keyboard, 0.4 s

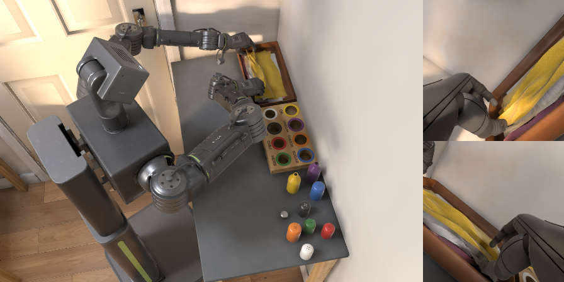R 95 1270 992, 37 90 23, 87 -42 25, 14, tips 13 20 104, 13 58 105, 5 36 62, -8 33 55, -18 33 50. L 72 1263 1186, 38 90 23, -89 42 -18, 14, tips 13 -21 105, 13 -58 105, 5 -37 62, -8 -34 55, -18 -33 49. Base. Camera 1311, -5 85 52, 100 6 0

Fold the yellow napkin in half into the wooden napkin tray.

R> a1 r10 s1 j2 x1 L> a2 r9 s2 j2
